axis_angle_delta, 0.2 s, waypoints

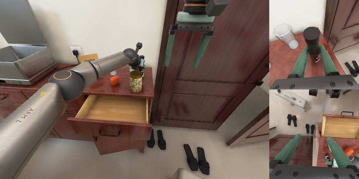R 476 -103 1130, 0 0 -100, 0 100 0, 80. L 769 43 958, 77 -21 -61, -26 -96 0, 34. Camera 125 10 1286, 77 9 -63, 12 -99 0

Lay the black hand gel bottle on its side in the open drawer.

right position: 0.0 0.0 0.0
left position: -0.2 0.5 1.2; gripper: 2.8
